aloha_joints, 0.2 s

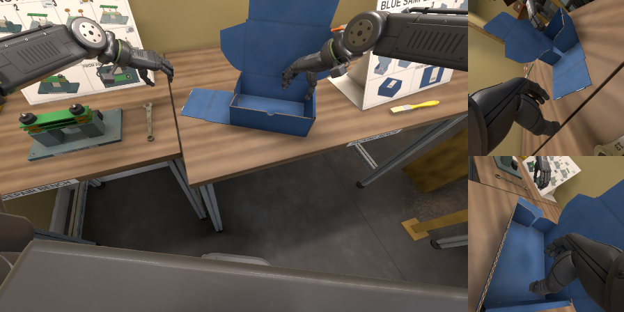R joints 112 39 -120 88 120 -41 -21, 586 -124 109, -1 -1 -100, 55 83 -1, 59, tips 13 4 104, 17 75 106, 4 76 106, -10 76 102, -23 74 92. L joints 95 58 -102 78 127 -45 -69, 620 290 86, 30 -2 -95, -37 92 -13, 44, tips 13 -11 104, 18 -67 105, 4 -68 105, -10 -68 102, -23 -70 92. Torso joints 690. Base. Head 6 57. Camera 124 8 466, 53 5 -84, 10 -99 0
[1.655, 1.014, -1.775, 1.361, 2.208, -0.787, -1.196, 0.55, 0.013, -0.011, 0.104, 0.018, -0.067, 0.105, 0.004, -0.068, 0.105, -0.010, -0.068, 0.102, -0.023, -0.070, 0.092, 1.950, 0.679, -2.087, 1.538, 2.097, -0.708, -0.359, 0.74, 0.013, 0.004, 0.104, 0.017, 0.075, 0.106, 0.004, 0.076, 0.106, -0.010, 0.076, 0.102, -0.023, 0.074, 0.092, 0.690, 0.000, 0.000, 0.000, 0.101, 1.001]

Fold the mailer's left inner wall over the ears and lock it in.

[1.653, 1.012, -1.776, 1.360, 2.208, -0.786, -1.197, 0.54, 0.012, -0.011, 0.105, 0.018, -0.067, 0.105, 0.004, -0.067, 0.105, -0.010, -0.068, 0.102, -0.023, -0.070, 0.092, 1.946, 0.616, -2.200, 1.598, 1.925, -0.526, -0.057, 0.74, 0.013, 0.003, 0.104, 0.017, 0.076, 0.105, 0.004, 0.076, 0.106, -0.010, 0.076, 0.102, -0.024, 0.078, 0.091, 0.691, 0.000, 0.000, 0.000, 0.101, 1.001]
